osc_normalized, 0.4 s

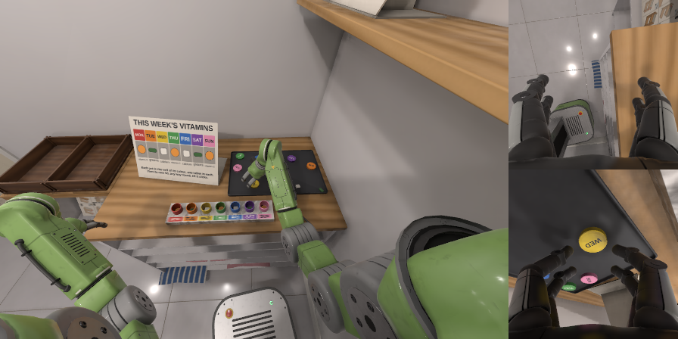R 603 -102 49, 29 21 -93, -59 81 0, 57, tips 18 -37 147, 18 36 146, -18 36 147, -18 -36 146. L 383 503 113, 8 27 -96, 96 -29 0, 126, tips 18 74 147, 18 -74 147, -18 -74 147, -18 74 147. Base. Camera 109 -14 695, 64 -12 -76, -19 -98 0

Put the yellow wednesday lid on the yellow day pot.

[0.015, 0.009, -0.129, 0.000, 0.000, 0.000, 0.09, 0.000, 0.000, 0.000, 0.000, 0.000, 0.000, 0.000, 0.000, 0.000, 0.000, 0.000, 0.000, 0.000, 0.000, 0.000, 0.000, 0.000, 0.000, -1.00, 0.000, 0.000, 0.000, 0.000, 0.000, 0.000, 0.000, 0.000, 0.000, 0.000, 0.000, 0.000, 0.000, 0.000, 0.000]
